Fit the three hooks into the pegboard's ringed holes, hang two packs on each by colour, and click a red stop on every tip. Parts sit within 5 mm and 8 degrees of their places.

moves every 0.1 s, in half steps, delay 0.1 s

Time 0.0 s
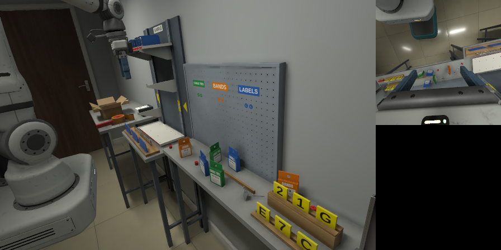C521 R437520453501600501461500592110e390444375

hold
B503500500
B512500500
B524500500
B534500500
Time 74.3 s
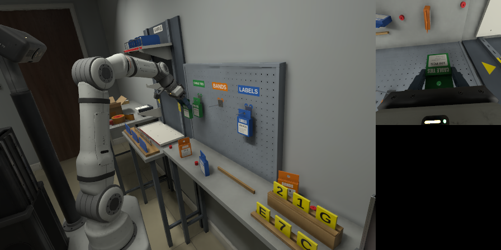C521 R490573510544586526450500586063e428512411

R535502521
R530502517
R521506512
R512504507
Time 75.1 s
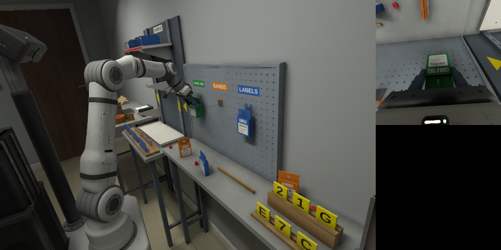C521 R498574515544586526450500586063e432514416

R500500500
R500500500500500500513
hold
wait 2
R498498499
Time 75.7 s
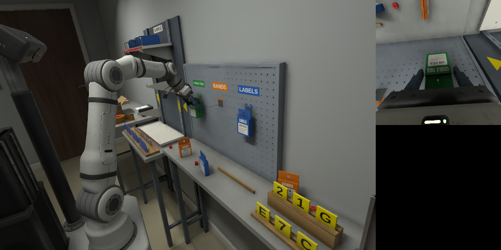C521 R498574515544586526450500586076e432514416

R488492493
R477486487500498500514
R469480480500496500500
R468484478497492501500
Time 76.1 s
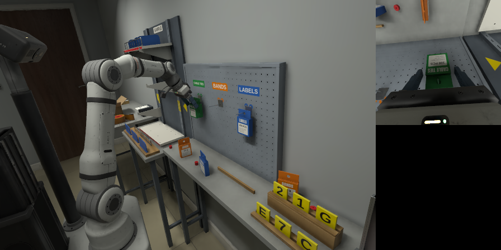C521 R495573514544586526449500586085e431513414

R473496475494478506500
R480512474488460510500
R486528467485442512500
R486540463487430512500
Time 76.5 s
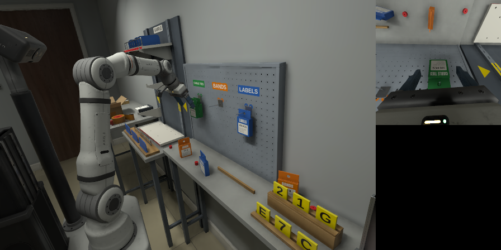C521 R490572508536589528436502577090e428511408

R487546459491426512500
R487552459497424509500
R487558459502426507500
R488562457507430505500
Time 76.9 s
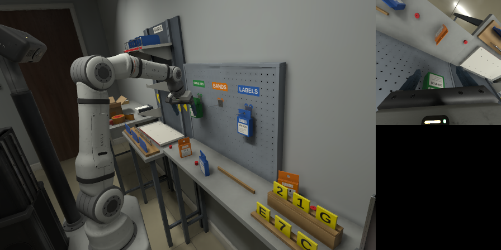C521 R487582500512593535406500534090e430510404

R487568459510432502500
R486572461515436501500
R488572468517444500500
R489564477515454499500
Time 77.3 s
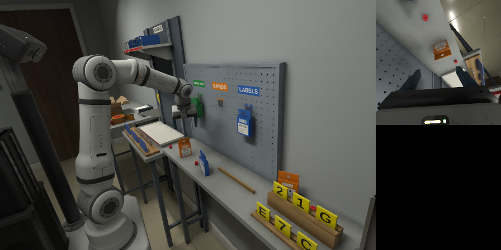C521 R484598491489590543402497480090e434511402

R491550490511470500500
R492534497506484500500
R496518501
hold
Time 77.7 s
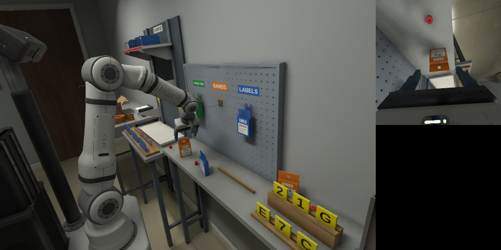C521 R483607489481586546407499462090e437512404

R500500500
hold
hold
R500500500500498500500
R499508504500498500497
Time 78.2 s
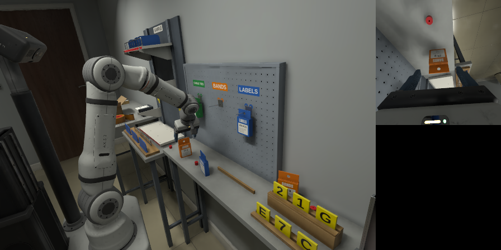C521 R482608489480586546408500462090e437512404

R496522511
R491538518500498500497
R489554524499498497497
R490554522499498497497
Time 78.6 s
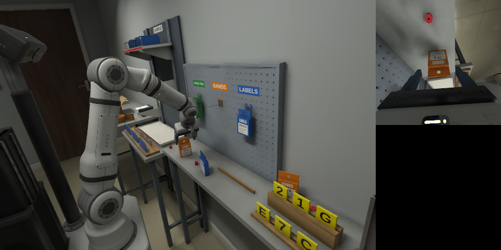C521 R481616492480587546408500460084e440514409

R491540518500498500497
R496524511500500500497
R497516508500500500497
R497508503500500500497
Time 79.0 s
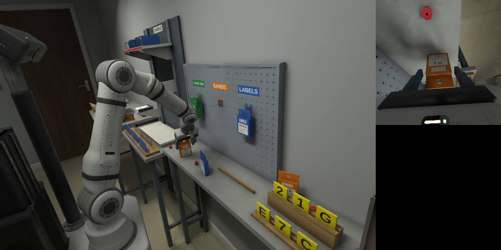C521 R480622495480587545409500460078e442515412

R500502500500500500497
R500500500500500500497
R500500500500500500497
R500500500500500500497
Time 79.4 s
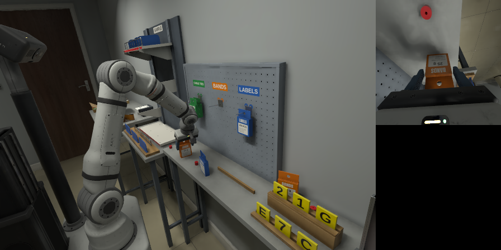C521 R480623495480587545409500459072e443516413

R500498500500500500497
R500498500500500500497
R500500500500500500497
R500500500500500500497
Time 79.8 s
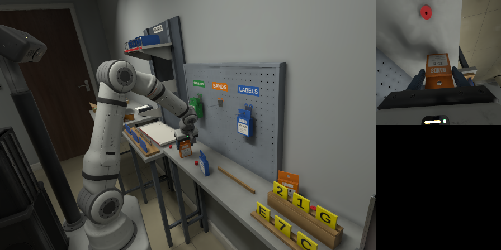C521 R480622495480587545409500459066e443516413

R500500500500500500497
R500498500500500500497
hold
R500492500500500500497
R500482500
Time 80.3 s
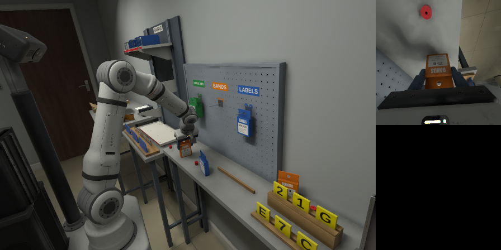C521 R480622495480587545409500459063e443516413

R504466495498506499500
R511452487494518498500
R522438474490536498500
R533424461487554500500
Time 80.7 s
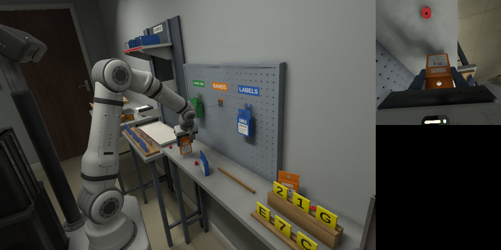C521 R481616494483588545406500465063e440514409

R543416452485566499500
R547416447488572498500
R551418448492576497500
R553418447497578497500
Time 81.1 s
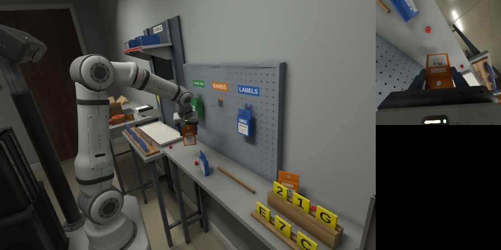C521 R489599485503592540400499509063e430509398

R554420450500580494500
R555424454505580491500
R552432463510574491500
R547444475512562491500
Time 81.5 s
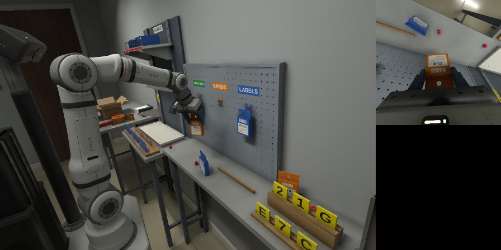C521 R501582474528591532421502562063e422508390

R541460487512544491500
R532478499506526494500
R520490503503514497500
R509498503
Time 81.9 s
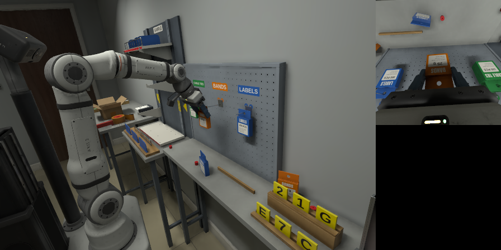C521 R509573471542586527447500585063e421507389

hold
hold
hold
R511500506
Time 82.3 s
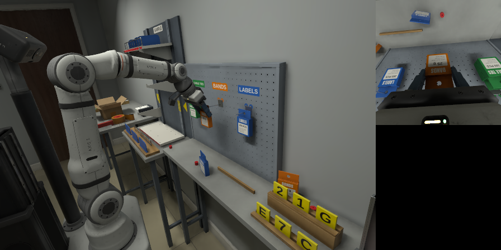C521 R511573471543586526449500586063e422508389

R523500513
R535502521
R541504523
R542504524
